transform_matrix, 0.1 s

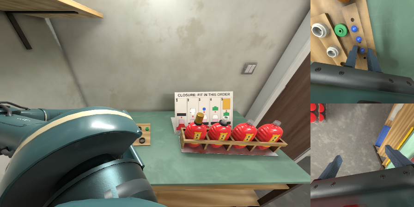R 377 -299 343, 0 0 -100, 0 100 0, 110. L 29 637 36, 0 0 -100, -87 -49 0, 25. Base. Head 56 32. Camera 79 74 589, 47 70 -54, 83 -56 0
right matrix: -1.000 0.002 0.001 0.377 0.002 1.000 -0.001 -0.299 -0.001 -0.001 -1.000 0.343; gripper: 0.110
left matrix: 0.492 -0.870 -0.003 0.029 -0.870 -0.492 -0.001 0.637 -0.001 0.003 -1.000 0.036; gripper: 0.025
base: 0.000 0.000 0.000
head: 0.977 0.566

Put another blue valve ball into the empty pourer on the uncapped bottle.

left matrix: 0.492 -0.870 -0.004 0.029 -0.870 -0.492 0.000 0.637 -0.002 0.003 -1.000 0.033
